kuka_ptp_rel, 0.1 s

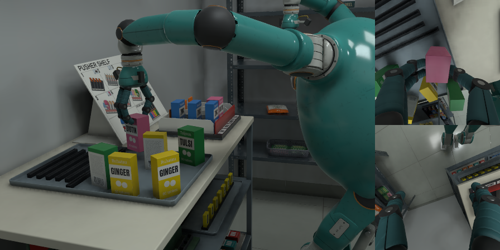R joints 113 83 -52 131 125 -103 -9, 310 -206 247, 0 -1 -100, 0 100 -1, 126, tips 0 -75 146, 12 74 147, -12 74 147. L joints 99 106 -82 93 -74 86 -86, 430 518 130, 0 -1 -100, -9 -100 1, 40, tips 0 29 145, 12 -28 147, -12 -28 146. Torso joints 438. Base. Camera -387 1252 400, 63 -73 -27, -77 -64 -4

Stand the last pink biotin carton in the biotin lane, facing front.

L: PTP_REL {A1 2.26, A2 -0.47, A3 2.33, A4 -0.04, A5 0.16, A6 3.70, A7 4.99}
L: GRIP(25.2)
